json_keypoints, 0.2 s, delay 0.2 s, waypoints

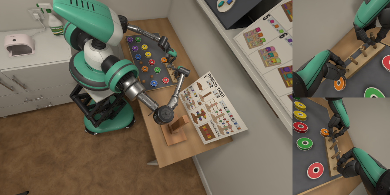R 492 -339 884, -1 1 -100, 91 42 0, 3, tips 16 38 124, 23 52 125, 7 59 126, -10 40 62, -21 39 56. L 559 -207 882, 0 -1 -100, -81 58 0, 2, tips 16 -37 124, 24 -51 125, 7 -57 126, -10 -41 62, -21 -40 56. Base. Camera -203 -554 1783, 38 23 -90, 72 -68 13
{"right": {"points": [492.6, -340.0, 1003.6, 481.7, -343.2, 883.6, 502.2, -333.8, 883.6], "thumb": [15.8, 37.8, 123.8], "index": [23.1, 52.0, 125.0], "middle": [6.6, 58.6, 125.5], "ring": [-9.9, 39.9, 62.4], "little": [-21.0, 39.5, 56.2]}, "left": {"points": [559.1, -206.3, 1001.8, 549.7, -200.7, 881.8, 567.7, -213.6, 881.8], "thumb": [15.7, -37.1, 123.9], "index": [23.6, -51.4, 125.3], "middle": [6.9, -57.1, 125.6], "ring": [-9.7, -40.7, 61.7], "little": [-20.8, -39.9, 56.1]}, "base": [0.0, 0.0, 0.000]}

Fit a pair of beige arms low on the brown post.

{"right": {"points": [480.8, -336.9, 1051.5, 465.5, -323.8, 932.8, 484.1, -316.2, 933.0], "thumb": [15.7, 43.3, 122.0], "index": [22.7, 50.7, 124.7], "middle": [6.3, 52.8, 123.5], "ring": [-9.8, 39.9, 58.2], "little": [-21.0, 40.0, 53.1]}, "left": {"points": [550.6, -167.1, 1028.5, 536.6, -174.6, 909.2, 553.3, -185.5, 909.6], "thumb": [15.5, -42.9, 122.0], "index": [22.6, -49.0, 124.3], "middle": [6.0, -51.0, 122.6], "ring": [-9.7, -40.6, 57.9], "little": [-21.2, -41.0, 52.7]}}
